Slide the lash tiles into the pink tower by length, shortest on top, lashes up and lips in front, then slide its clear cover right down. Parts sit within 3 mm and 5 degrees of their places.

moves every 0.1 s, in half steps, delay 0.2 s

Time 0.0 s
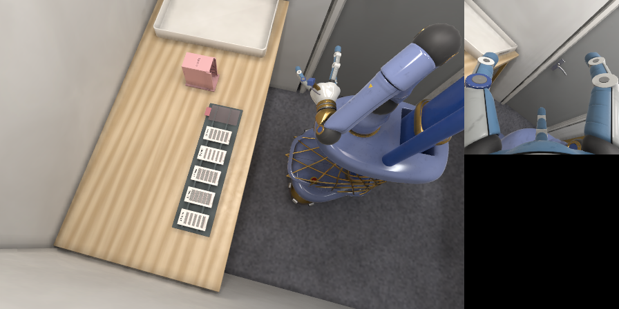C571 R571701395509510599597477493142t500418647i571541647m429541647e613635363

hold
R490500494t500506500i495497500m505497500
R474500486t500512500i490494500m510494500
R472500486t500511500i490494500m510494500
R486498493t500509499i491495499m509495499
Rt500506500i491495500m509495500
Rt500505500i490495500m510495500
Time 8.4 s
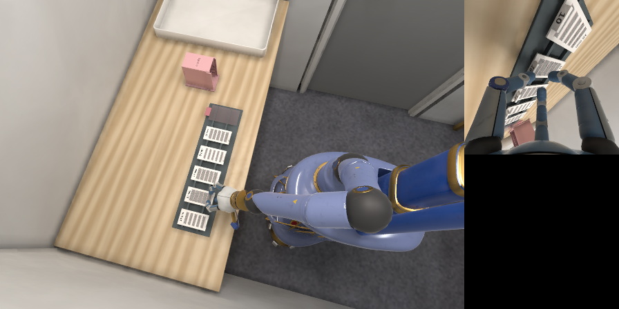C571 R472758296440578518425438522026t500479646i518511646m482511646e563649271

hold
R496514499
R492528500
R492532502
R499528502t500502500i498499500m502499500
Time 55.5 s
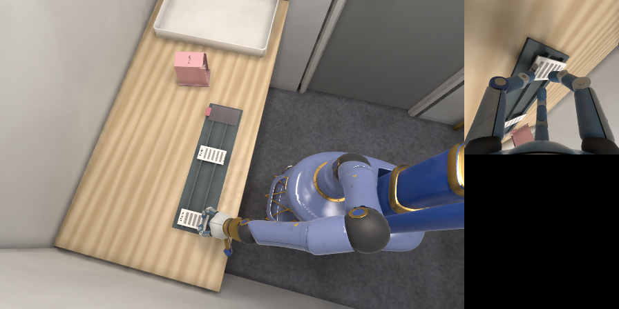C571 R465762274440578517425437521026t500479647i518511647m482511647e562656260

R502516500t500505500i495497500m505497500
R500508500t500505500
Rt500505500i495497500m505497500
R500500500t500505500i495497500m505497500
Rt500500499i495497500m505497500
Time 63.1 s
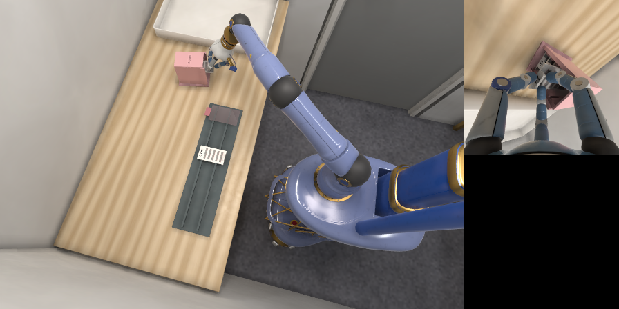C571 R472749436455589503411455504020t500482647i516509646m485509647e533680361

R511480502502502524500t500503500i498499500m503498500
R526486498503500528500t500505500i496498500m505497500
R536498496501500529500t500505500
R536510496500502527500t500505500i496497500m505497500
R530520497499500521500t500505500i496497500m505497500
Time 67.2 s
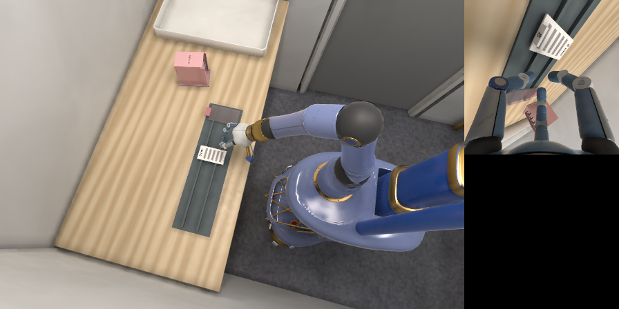C571 R486755349439578517425437521026t500479646i518511646m481510647e562638313

R491516453e484508467
R492510477500500498500
R496502493
hold
hold
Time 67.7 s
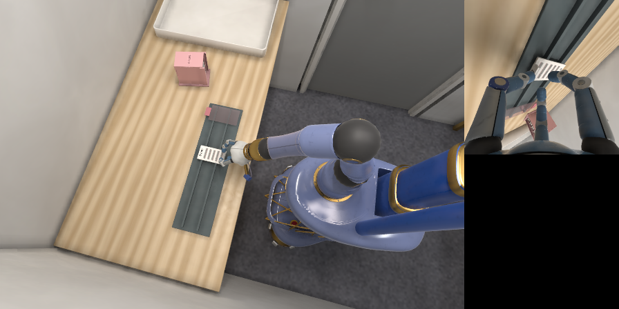C571 R484758338441579517424439522026t500479646i518511646m481510647e560639306

R495514503
R490528509
R492530508
R499526502t500502500i498499500m502499500
R500516500t500505500i496498500m504498500
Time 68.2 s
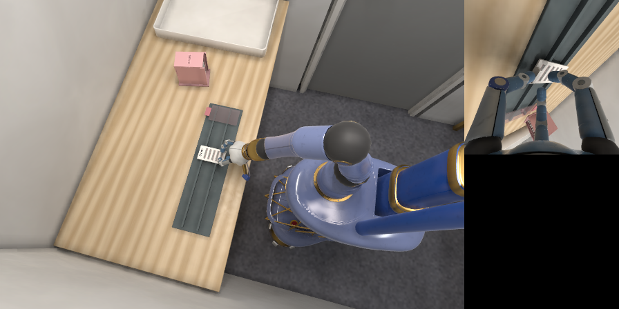C571 R483763340441579517424439522026t500479646i518511646m481510647e553642306

R500508500m504498500
Rt500505500i496498500m504498500
Rt500505500i496497500m504498500
R500500500t500503500i496497500m505497500
Rt500499500i495497500m505497500
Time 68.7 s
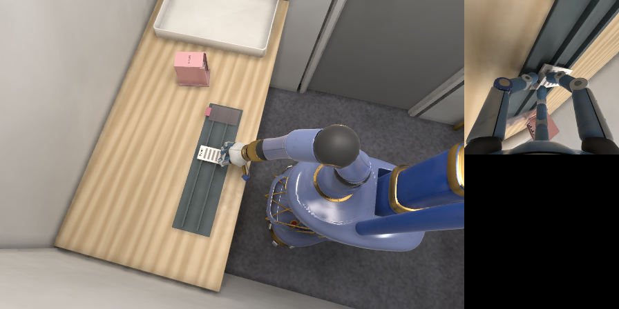C571 R483765340441579517424439522015t500485647i514508647m486508647e551644305

Ri495497499m505496499
R500500500i495496499m506496499
Ri495496499m506496499
R500496500
R500478500t500502499m503498499
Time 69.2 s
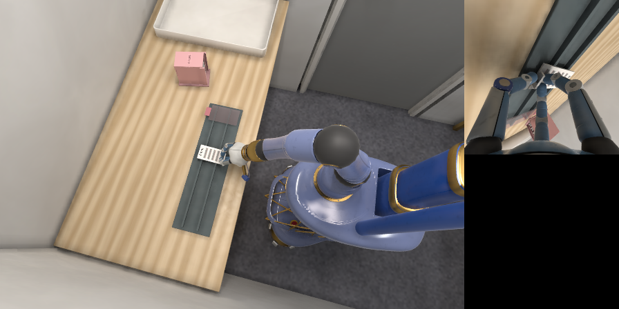C571 R483766340441579517424439522008t500483647i508505647m492505647e550644305

R500462500t500508496i493496495m507496495
R500458502
R500462502t500508497m507495495
R500478500i494496497
hold
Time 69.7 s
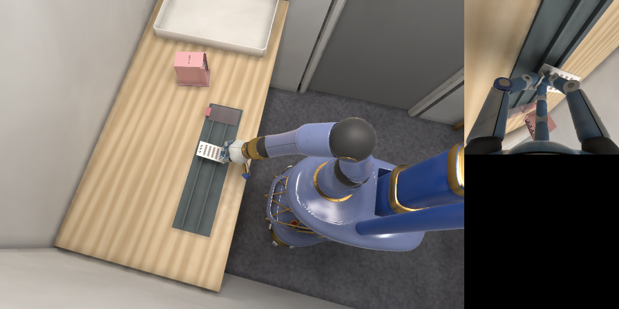C571 R483757340441579517424439522004t500485646i506504646m494504646e560639308

hold
hold
R505494528
R510490557
R515486581
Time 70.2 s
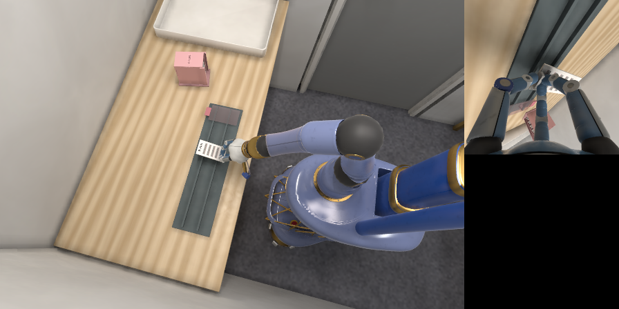C571 R483756342441579517424439522003t500485647i506503646m494503646e562639310

R515484591
R515484597
R517484599
R517484599500502502500
R517484599e486508528
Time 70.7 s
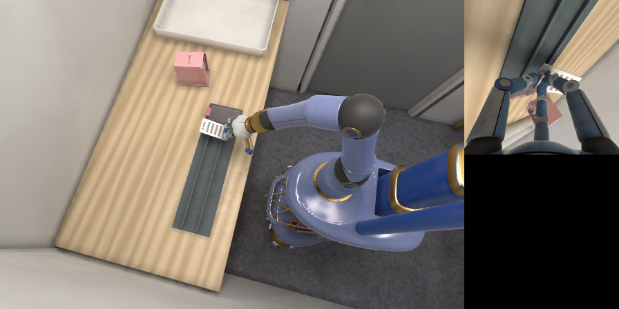C571 R487752367441579517424439522003t500485647i506503646m494503646e564639323

R517484599502500500500
R517484599501498496500
R516482601498496492500
R516484601499492486500
R515484597497486480500
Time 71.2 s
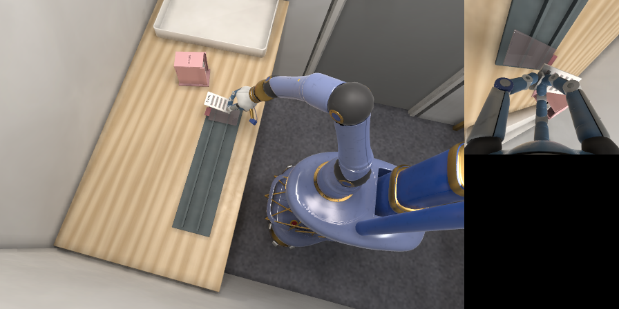C571 R492748394443581515422441521003t500485647i506503646m494503646e559642332

R514484593496482476500
R514484593497482472500
R512486592498484474500
R504488585498488482500
R499492581500494492500
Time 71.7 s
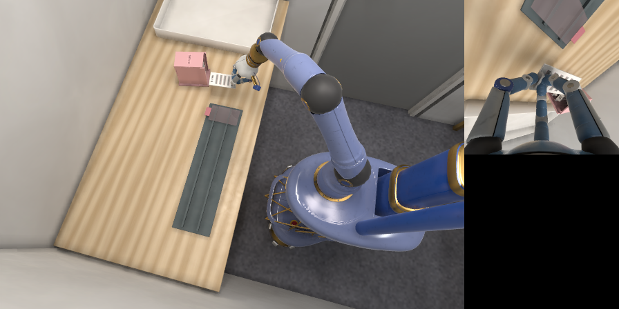C571 R497744419461592504408461510003t500485647i506503646m494503646e546654345

R495494567
R494496551
R494498528
hold
hold
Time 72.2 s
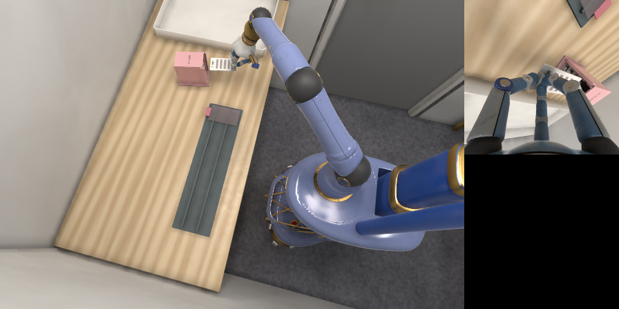C571 R496743435465594503407465507003t500485647i506503646m494503646e543665357

hold
R484500504498498499500
R471498507495498497500
R468500505
R476498502
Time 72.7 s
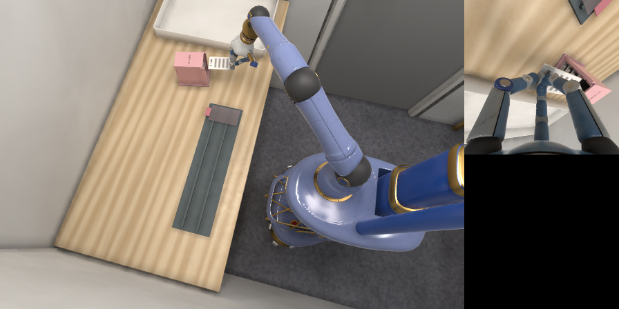C571 R493743435466594501406466507003t500485647i506503646m494503646e541668359

R478498501500498500500
R478500503
R486500501
hold
hold
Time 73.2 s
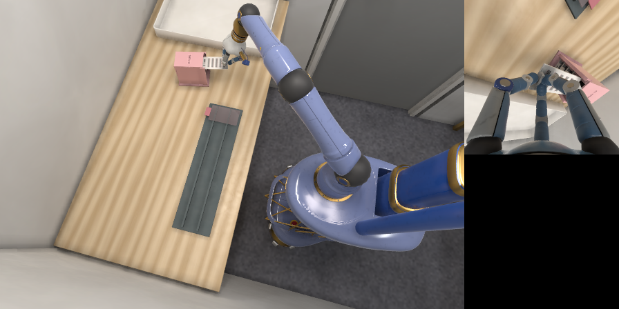C571 R487743436467594500406467506003t500485647i506503646m494503646e539672361

hold
R482498502
R464498504
R456500504
R456498504
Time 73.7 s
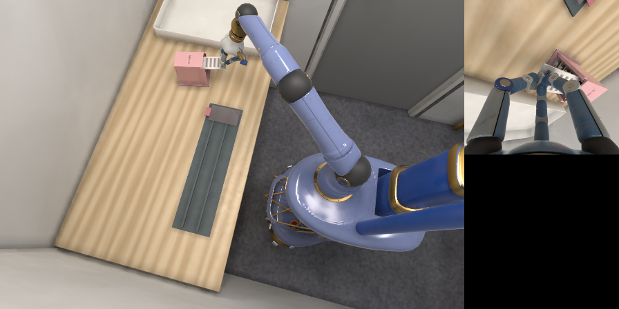C571 R483743436467594500406467506003t500485647i506503646m494503646e538675362

R456498504
R460500505i494497496
R474500504t500504498i497499498m503498498
Rt500500499i504503499m496502499
R500498500500502502500t500498500i508505501m491505501
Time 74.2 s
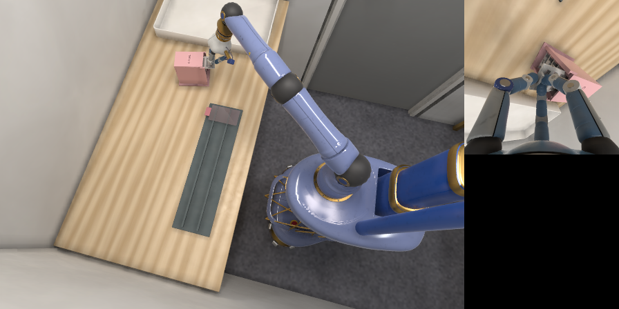C571 R473743437467594500406467506004t500485647i507503646m494504646e535685367

R500498500t500498500i508505501m491505501
R500498500500500500500t500498500m492504501
Rt500499500m497502500
hold
R500498500500500502500
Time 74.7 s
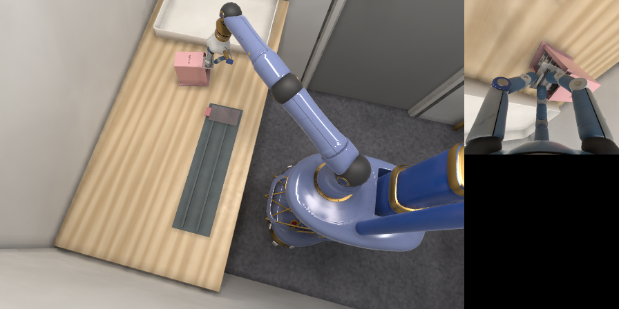C571 R472743437466594500406467506020t500482647i515509647m484509646e535685367

R504492499501500514500
R510484500504500526500t500503500i497498500m502499500
R526488498505500530500t500505500i495497500m504497500e536428477
R538498495503500530500t500505500e546432485
R537510493501500531500t500505500i495497500m504497500
